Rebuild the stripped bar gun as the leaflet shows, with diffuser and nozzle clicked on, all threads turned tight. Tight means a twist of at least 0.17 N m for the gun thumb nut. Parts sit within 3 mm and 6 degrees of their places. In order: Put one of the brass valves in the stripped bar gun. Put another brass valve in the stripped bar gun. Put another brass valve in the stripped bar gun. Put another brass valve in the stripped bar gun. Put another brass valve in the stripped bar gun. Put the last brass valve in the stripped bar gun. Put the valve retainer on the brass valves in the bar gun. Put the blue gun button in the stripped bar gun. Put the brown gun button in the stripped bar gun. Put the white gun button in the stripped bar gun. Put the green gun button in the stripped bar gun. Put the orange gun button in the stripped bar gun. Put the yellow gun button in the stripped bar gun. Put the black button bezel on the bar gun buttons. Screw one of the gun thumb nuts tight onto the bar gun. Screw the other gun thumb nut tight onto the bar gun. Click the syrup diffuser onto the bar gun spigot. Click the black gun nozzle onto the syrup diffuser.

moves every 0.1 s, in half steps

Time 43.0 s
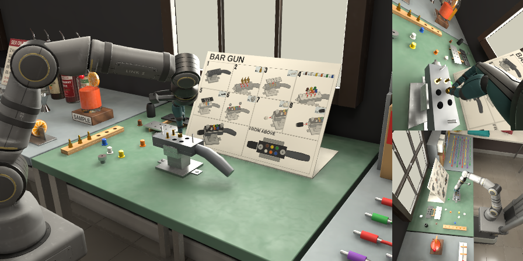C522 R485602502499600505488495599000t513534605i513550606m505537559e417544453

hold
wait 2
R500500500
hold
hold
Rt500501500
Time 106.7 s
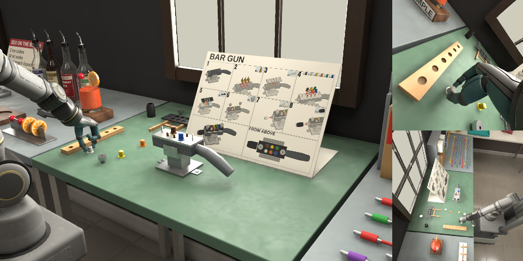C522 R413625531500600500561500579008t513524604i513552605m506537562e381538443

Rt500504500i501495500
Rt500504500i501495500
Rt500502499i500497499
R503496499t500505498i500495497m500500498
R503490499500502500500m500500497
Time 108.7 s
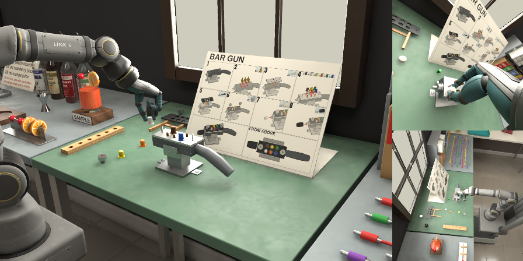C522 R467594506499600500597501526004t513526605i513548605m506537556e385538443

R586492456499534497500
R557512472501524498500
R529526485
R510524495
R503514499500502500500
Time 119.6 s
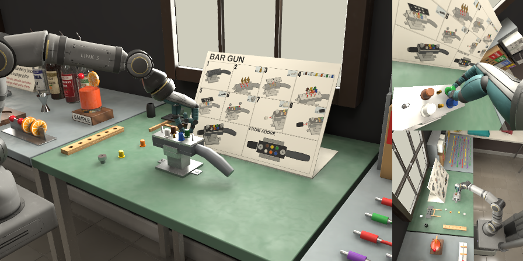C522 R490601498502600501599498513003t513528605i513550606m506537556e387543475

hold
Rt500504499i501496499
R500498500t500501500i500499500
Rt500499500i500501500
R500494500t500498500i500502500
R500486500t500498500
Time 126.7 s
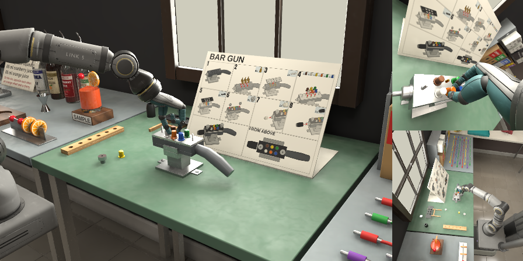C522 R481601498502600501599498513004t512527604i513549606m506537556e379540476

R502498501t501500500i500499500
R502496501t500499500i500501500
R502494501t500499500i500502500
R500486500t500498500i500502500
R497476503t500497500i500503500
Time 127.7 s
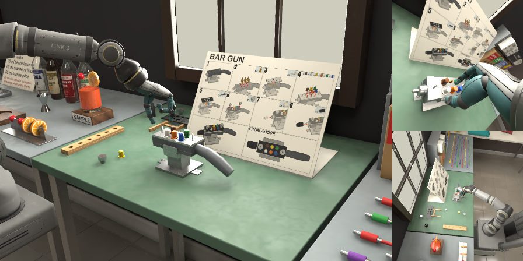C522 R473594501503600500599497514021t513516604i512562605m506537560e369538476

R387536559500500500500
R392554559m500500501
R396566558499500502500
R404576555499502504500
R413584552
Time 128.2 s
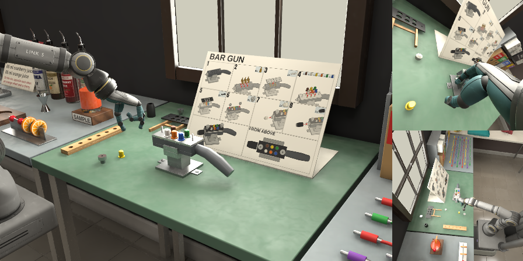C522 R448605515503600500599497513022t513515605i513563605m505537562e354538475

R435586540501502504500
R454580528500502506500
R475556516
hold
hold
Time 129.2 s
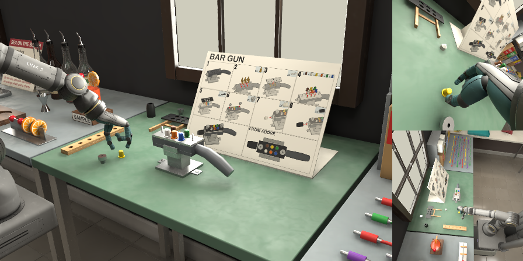C522 R439621521500600500599500512018t513518605i513561605m505537562e354538477

R502530501t500505500i500495500
R500520500t500504500i500495500
Rt500504500i500495500
Rt500504500i500495500
R502500501t500504500i500495500
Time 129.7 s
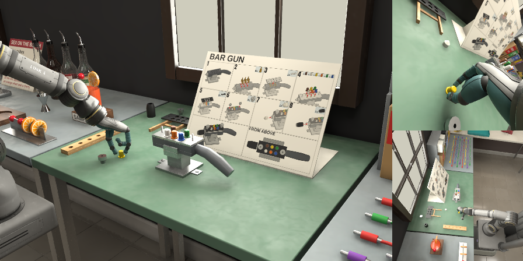C522 R439625521500600500599500512008t513524605i513554605m505537562e357538478

Rt500505500i501495500
Rt500505500i501494500
R502496501t500501499i500498499
R504490499t500505498i500494498m500500499
R514464497499500497500m500500497
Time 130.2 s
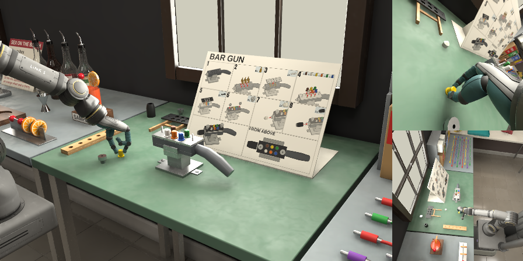C522 R439624521500600500599500512004t513527604i513550605m505537562e356538478

R529436491t501507498
R550412484m500500497
R573400475499500497500i501494498m500500497
R591400467t500505499
R600406459
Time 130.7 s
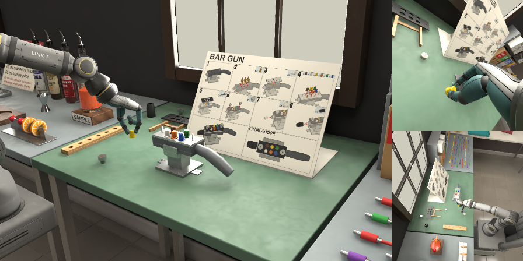C522 R451606516502600499599498512004t513527604i513549605m505537557e357538476

R606414453
R611420451m500500498
R618432449500500500500
R620446450
R610480455502498501500
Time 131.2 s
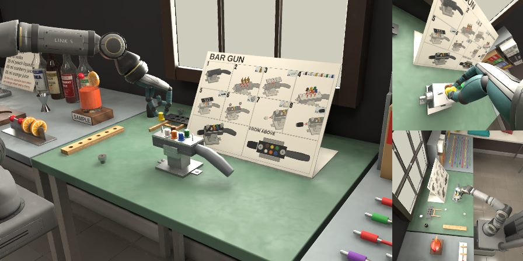C522 R475591506501600499599499512004t513527604i513549605m505537556e372538477

R594510464502498501500
R561532477
R532536488500500500500
R510528495
hold
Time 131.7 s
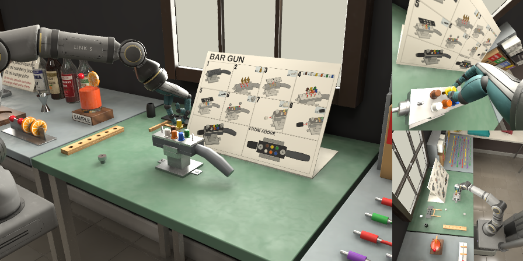C522 R485596502500600500599500513004t513527604i513549605m505537555e383541477

hold
hold
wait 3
R501504503501500503500
R504510501
R504514501503500503500
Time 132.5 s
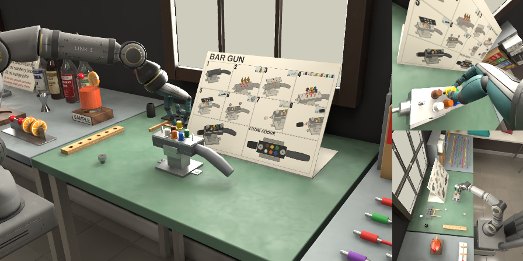C522 R485597502500600500599500513004t513527604i513549605m505537555e384541477

R502516501
R502516501
R499516502
R500514500
R500512500
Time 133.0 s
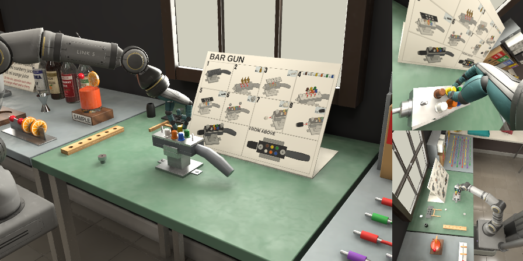C522 R485600503499600501599501513004t513527604i513549605m505537555e384542477

hold
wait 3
Rt500503499i500498499
R501498503t500501500i500499500
Rt500499500i500501500
R500494500t500498500i500501500
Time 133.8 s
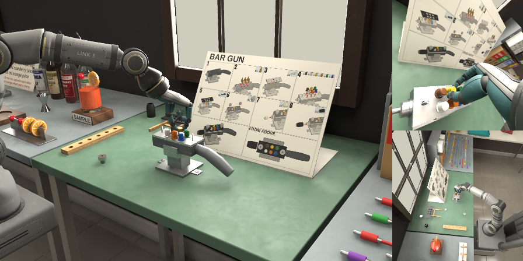C522 R485601503499600501599501513005t513526605i513550606m505537555e385542477

R500486500t500497500i500502500
R499474504498498499500t500497500i500503500
R496464524498488499500t500492500i499509500m500500502
R491460550498478499500t500488500i499514500m500499503
R484470581498472499500t500484500i500518500m500498504
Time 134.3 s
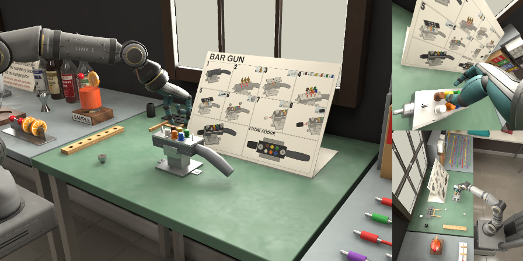C522 R484596506499600500598501518018t513518605i513559606m505537557e384541478

R479486607498470499500t500482500i500518500m500499503
R476502625498470499500t500482500i500518500m500501504e516508514
R477514630500470500500t500489500
R479524630501472498500
R483528630501472498500
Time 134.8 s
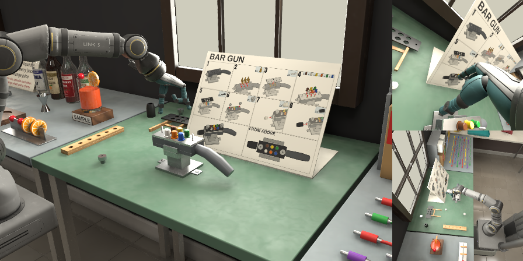C522 R480596527500600499593501536051t512496605i512583606m505537562e388543481

R487534629501472498500
R491536631500472500500
R494538630500472500500
R498540629500474500500
R501542628500472500500
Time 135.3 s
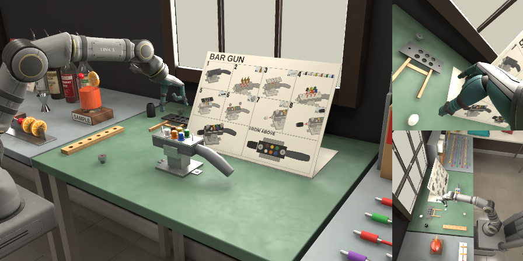C522 R478603554500600499584501554051t513496605i512583606m505537562e397550490

R505544627502472501500
R508548624502468501500
R509554618503468499500
R508560596503466499500
R507560570503468499500
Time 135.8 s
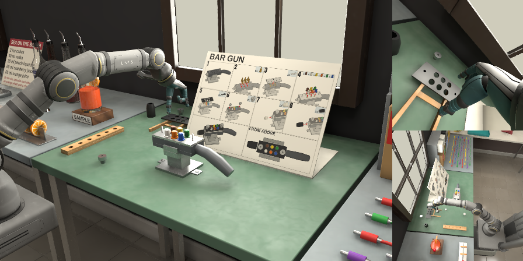C522 R479614581500600499569501573051t513496605i512583606m505537562e408568505

R505544538502478501500
hold
hold
hold
hold
R500512500t500501500i500499500
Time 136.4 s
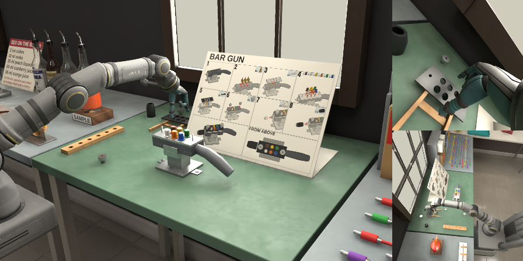C522 R480620586500600500561500579051t513496605i512583606m505537562e411576509

R500524500t500503500i500497500
R500532500i500497500
R500528500t500503500i500497500
R500518500t500503500i500497500
Ri500497500
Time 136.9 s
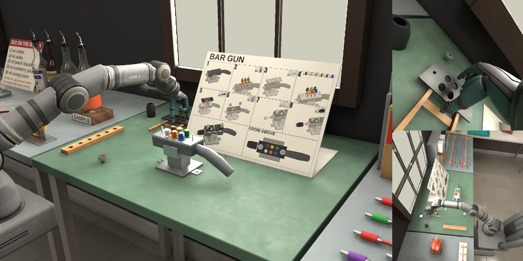C522 R480625586500600500561500579045t513500605i512578606m505537562e411576508

Rt500502499i500497499
R501500498t500502499i500497499
Rt500503500i500496500
Rt500505500i500494500
Rt500505500i500494500
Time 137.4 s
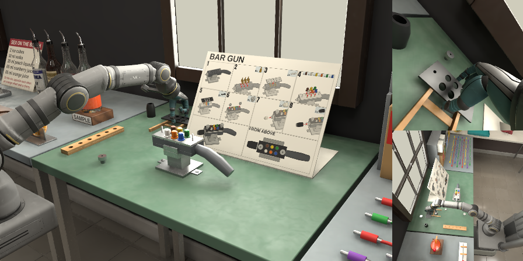C522 R480625586500600500562500579036t513505605i513571605m505537562e411576508

Ri500495500
R500500500t500502500
Rt500508500i501490500m500500498
Rt501516499i502484498m500500497
Rt501518499i502483498
R500496500t501520498i501482497m500500497
R500494500i501482497
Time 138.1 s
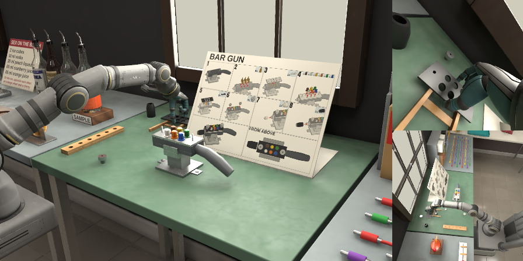C522 R480625586500600500562500579033t513507605i513568605m505537558e411576508

R500488500m500500497
R499482497
R491462484499500497500
R481440463498500495500m500500498
R472424435498498495500
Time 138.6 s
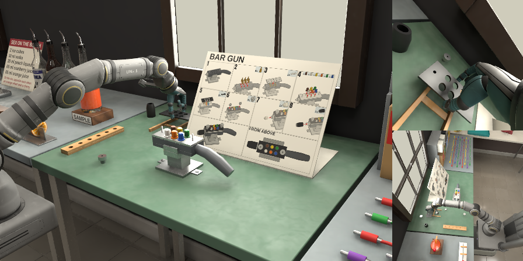C522 R478618583502600499562500579033t513507605i512568605m505537555e410571506

R465422409497498497500
R466426388497498497500m500501498
R470434377
R481442370
R490448367
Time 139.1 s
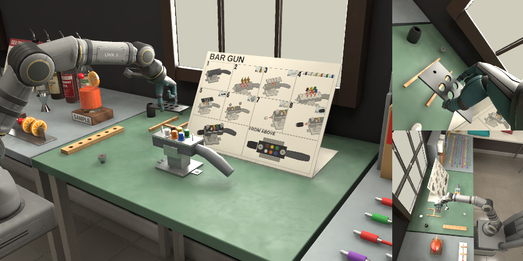C522 R472604560504600498561499579033t513507605i512568605m505538553e400551488

R500452364
R509456363
R518462362e466476441
R524466362
R529472361499500502500
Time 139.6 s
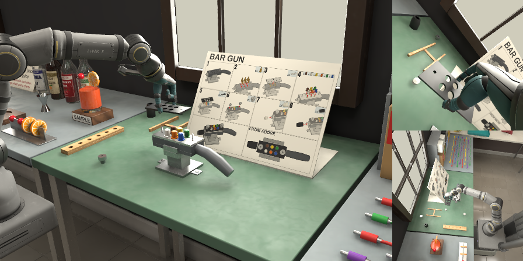C522 R474596534504600498561499579033t513507605i512568605m505538553e391544475

R530478362
R535486362501500503500
R535496366502500505500
R531512386
R522528414502502505500
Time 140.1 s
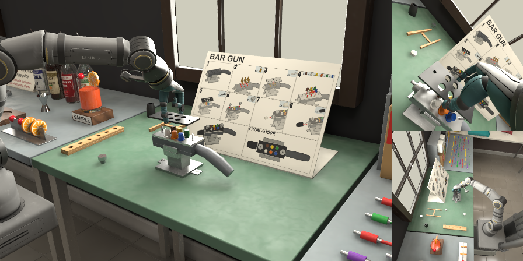C522 R481595505502600499561500579033t513507605i512568605m505538553e391544467

R514526450
hold
hold
hold
hold
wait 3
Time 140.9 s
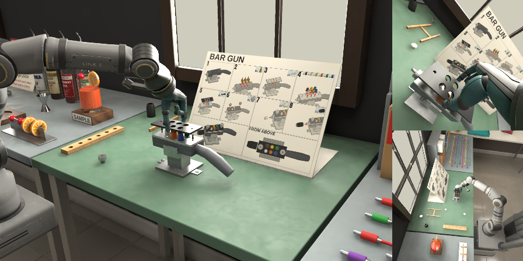C522 R483598500500600499561500579033t513507605i512568605m505538553e392545465

R499500502
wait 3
R502502501502500501500
R502506501
R502508501
R501510503
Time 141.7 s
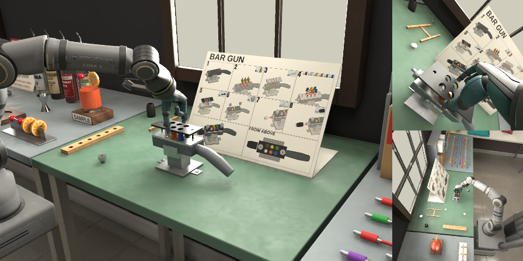C522 R483598500500600500561500579033t513507605i512568605m505538553e392545465

R501510503
R499512502
hold
R500504500
hold
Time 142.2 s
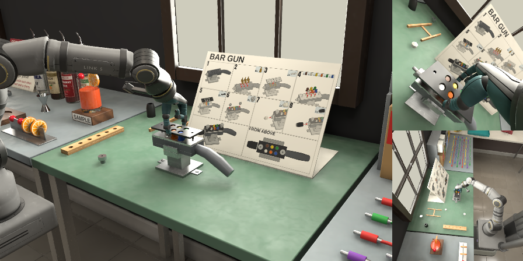C522 R483600500500600500561500579033t513507605i512568605m505538553e392546464

hold
R502504501
R500510500498498499500
R500514500
R499516502
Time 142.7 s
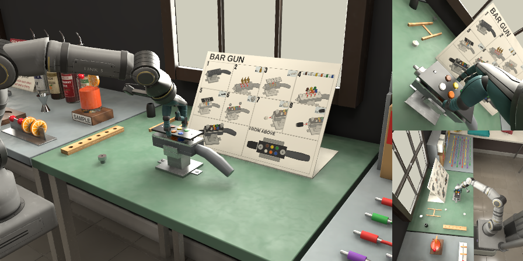C522 R483602500501600500561500579033t513507605i512568605m505538553e392546464

R499514502
R501512503
R502506501
hold
R500500500
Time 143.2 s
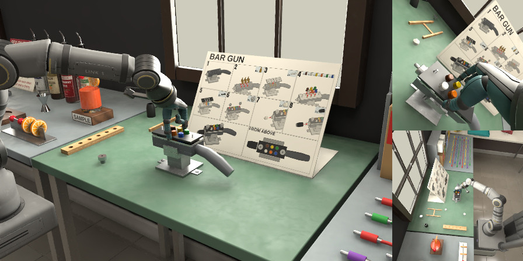C522 R483604501501600500561500579033t513507605i512568605m505538553e393546464

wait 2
R500498500t501515499i501486498
Rt500505500i500495500
R500496500t500499500i500501500
Rt500499500i500501500
R502496501t500498500i500502500
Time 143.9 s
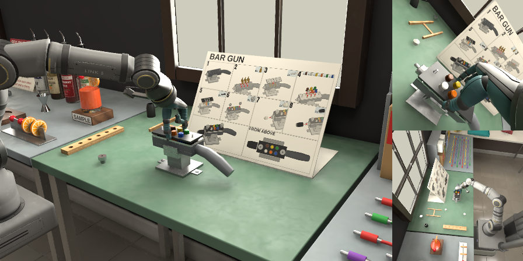C522 R483603500501600500561500579036t513505605i512570605m505538553e393546464

R502494501t500498500i500502500
R499486502t500495500i500507500m500500501
R497476503t500495500i500507500m500499504
R483460507501494498500t500497500m500498506
R464450511502488494500i501502500m500499506
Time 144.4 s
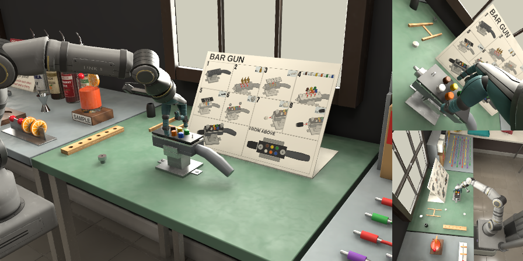C522 R482601501501600499561500580044t513500605i512577605m505537556e392545465

R430458517503482492500m500500505
R401480522503480492500
R382506521502482494500m500500502
R383522517501484496500
R416522510
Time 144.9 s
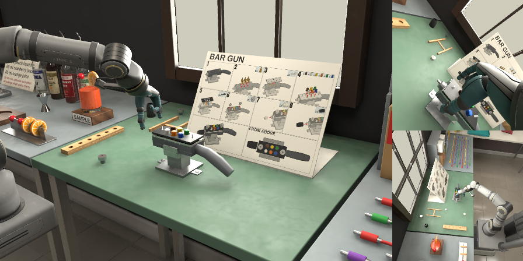C522 R463596505506600502550496587045t513500605i513578605m505536562e373538473

R454514505
hold
hold
hold
hold
Ri500501500m500500501
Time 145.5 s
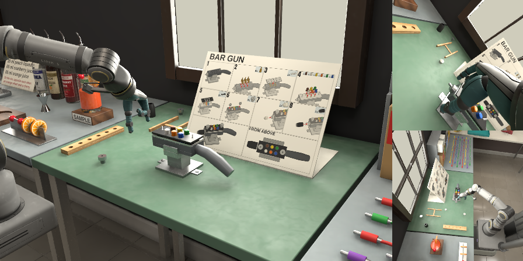C522 R457598505506600502548495588045t513500605i513578605m505536562e368538477

Rt500498500i502504500m499501510
Rt500494500i504508500m499509528
Rt500491499i506509499m499534539
Rt500492499i505507499m501550531
Rm501540515
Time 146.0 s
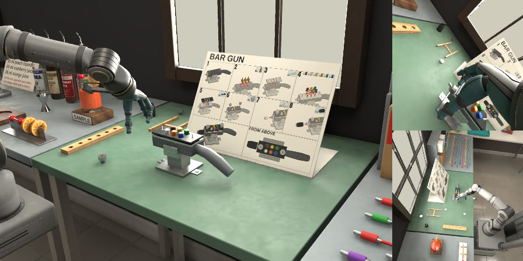C522 R457598505506600502548495588073t513491604i519588605m504565604e368538476

Rm501524502
hold
hold
R462516505500496500500t500504501i500497501m500500499
R424532511499492502500t500511501i500490501m500494499
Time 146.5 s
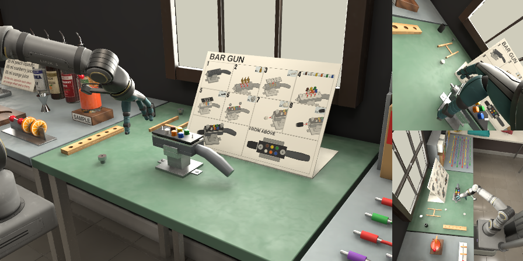C522 R455599505506600502547495588081t513492604i520588605m505588605e367538477

R394548517497490501500t500516501i500485501m500488500e413510571
R388554521499490504500t500513500i500488500m500487500e409516569
R391562525498492506500t500506500i500490500m500487500
R399568527498492506500t500505500i500495500m500495500
R419570524497492508500i500497500m500495500
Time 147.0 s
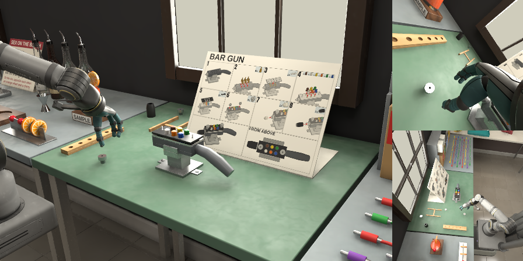C522 R434610510504600501542497591052t513507605i520571605m505572605e350541490

R442566520497494508500t500507500m500499500
R466548511t500501500m500498500
R485526505499498504500t500504500i500497500m500498500
Rt500498500i500499500m500499500
hold
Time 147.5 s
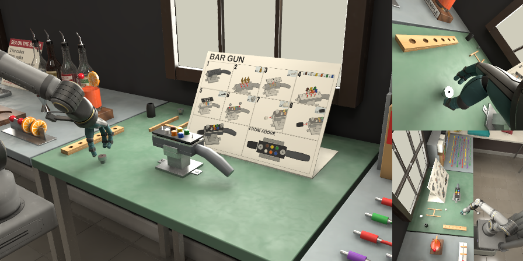C522 R426619512501600500539500592046t513511605i520569605m505569605e347541490

hold
Rt500499500
hold
hold
R503500499
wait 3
R502512501t500503500i500497500m500497500
R503524499t500505500i500495500m500495500
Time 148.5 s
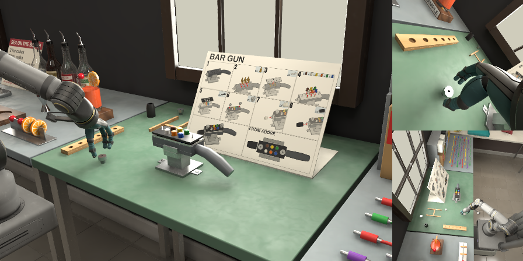C522 R427620512501600500539500592045t513511605i520567605m505568605e347541490

R503530499
R503528499t500505500i500495500m500495500
R502520501t500504500i500495500m500495500
Rt500504500i500495500m500495500
Rt500504500i500495500m500495500
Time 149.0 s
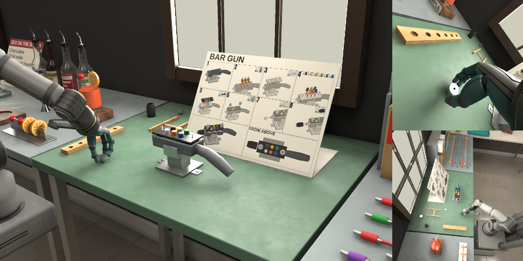C522 R427624512501600500539500592031t513517605i520560605m505561605e350540488

Rt500504500i500495500m500495500
R500500500t500505500i500495500m500495500
Rt500505500i500495500m500495500
Rt500505500i500494500m500495500
Rt499500500i500499500m500495500
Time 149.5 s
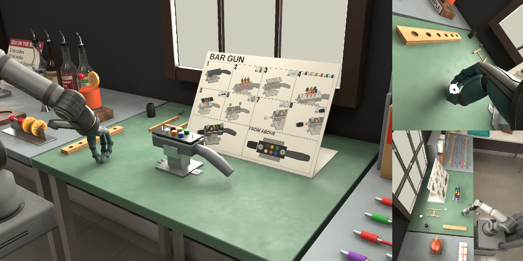C522 R427624512501600500539500592020t513521605i520554606m505554605e350540488

R502496501t500504499i500498499m500499499e499502508
R504492499t501509498i500497499m500499499
R519472494502500501500
R540452484t501507498
R567436473i499496499m500497499
